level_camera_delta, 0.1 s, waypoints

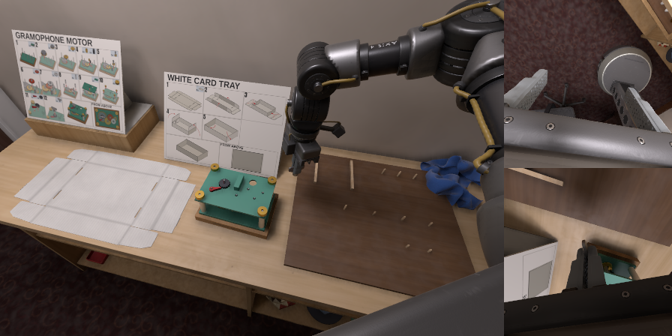R 124 504 449, 0 100 0, 27 0 -96, 3. L -510 338 23, 0 100 0, 96 0 29, 110. Base. Head -17 48. Camera 650, 0 75 67, 100 0 0

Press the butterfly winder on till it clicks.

R444483494500518501497 L500500499500500500500 B500500500 E496501
